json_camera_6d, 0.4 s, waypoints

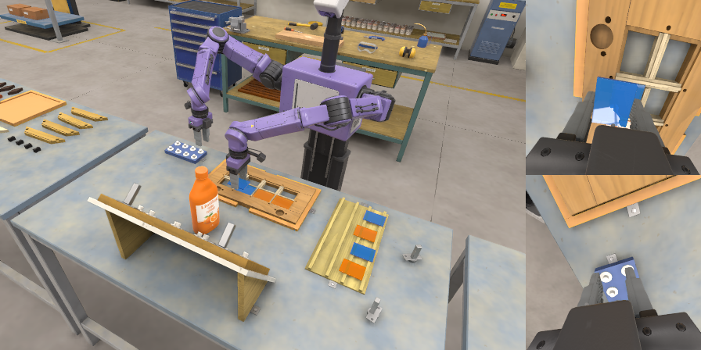R -259 -147 1414, -4 79 61, -58 48 -66, 35. L -92 24 1267, -3 79 61, 46 -53 71, 52. Base. Camera 865, 4 -79 -61
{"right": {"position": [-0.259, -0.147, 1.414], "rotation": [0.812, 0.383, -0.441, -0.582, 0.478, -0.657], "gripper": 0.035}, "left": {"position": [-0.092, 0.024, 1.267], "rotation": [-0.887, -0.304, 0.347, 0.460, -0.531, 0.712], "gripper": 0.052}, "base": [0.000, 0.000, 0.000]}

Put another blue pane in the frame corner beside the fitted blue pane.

{"right": {"position": [-0.259, -0.147, 1.414], "rotation": [0.812, 0.384, -0.440, -0.582, 0.480, -0.656], "gripper": 0.035}, "left": {"position": [-0.138, 0.011, 1.323], "rotation": [-0.893, -0.304, 0.332, 0.448, -0.534, 0.717], "gripper": 0.046}, "base": [0.000, 0.000, 0.000]}
